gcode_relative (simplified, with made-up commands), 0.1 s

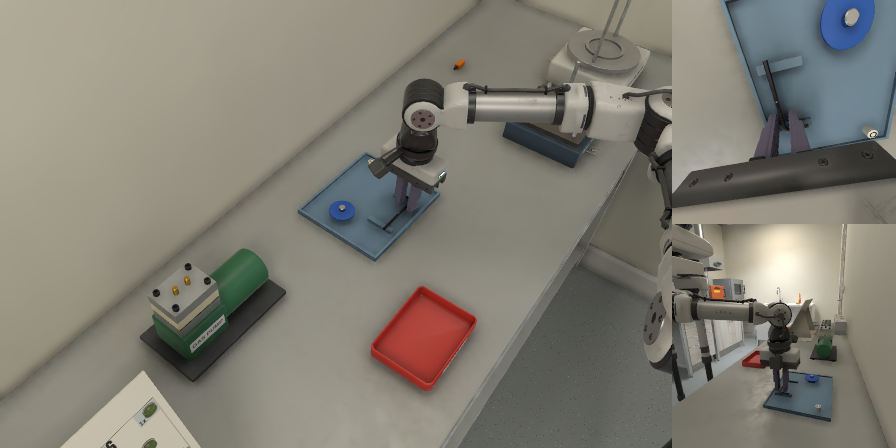R 706 -209 26, 2 0 -100, 100 -8 2, 15. Base. Camera 379 533 866, 36 -55 -75, -82 -57 3

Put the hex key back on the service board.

G91 G1 X0.0 Y0.1 Z4.0 A-0.1 B0.1 C-0.2 S20.3
